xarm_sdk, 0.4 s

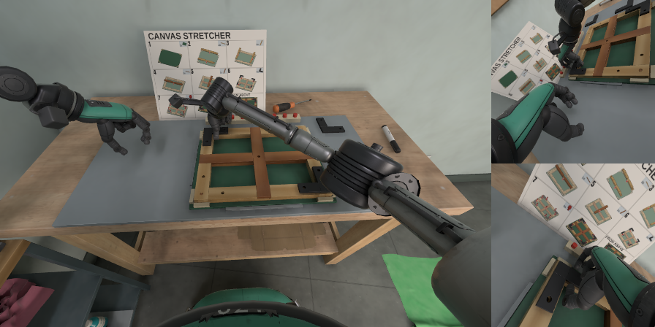R 616 67 39, -1 6 -100, 100 3 0, 22, tips 17 21 107, 17 72 109, 6 44 64, -10 42 58, -22 41 52. L 476 262 125, -1 -1 -100, -70 71 0, 41, tips 15 -18 124, 24 -74 125, 6 -75 126, -10 -40 66, -21 -39 59. Base. Head -3 46. Camera 114 -4 462, 64 -4 -77, -5 -100 0
right.set_servo_cartesian([616.1, 67.2, 38.6, -179.8, -3.2, 91.6])
right.set_gripper_position(198)
right.move_thumb(16.7, 20.7, 106.8)
right.move_index(16.8, 71.9, 108.6)
right.move_middle(6.3, 44.3, 64.5)
right.move_ring(-9.8, 41.9, 57.5)
right.move_little(-22.1, 40.9, 52.0)
left.set_servo_cartesian([475.7, 262.5, 124.9, -180.0, -0.5, -135.3])
left.set_gripper_position(366)
left.move_thumb(15.1, -18.4, 124.4)
left.move_index(23.9, -74.4, 125.0)
left.move_middle(6.3, -75.1, 125.7)
left.move_ring(-9.7, -40.1, 65.7)
left.move_little(-21.5, -39.4, 59.2)
base.move(0.0, 0.0, 0.0)
head.move(-3.1, 45.6)

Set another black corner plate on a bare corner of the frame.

right.set_servo_cartesian([615.2, 67.4, 44.8, -179.8, -3.2, 91.6])
right.set_gripper_position(203)
right.move_thumb(16.2, 20.7, 106.1)
right.move_index(16.3, 74.1, 108.1)
right.move_middle(6.3, 43.6, 73.4)
right.move_ring(-9.8, 40.0, 64.5)
right.move_little(-21.0, 39.6, 57.1)
left.set_servo_cartesian([475.7, 262.3, 125.0, -180.0, -0.5, -135.3])
left.move_thumb(15.1, -18.6, 124.4)
left.move_index(23.8, -74.1, 124.9)
left.move_ring(-9.7, -40.1, 65.6)
left.move_little(-21.4, -39.3, 59.0)
base.move(0.0, -0.1, 0.0)
head.move(-3.0, 45.5)
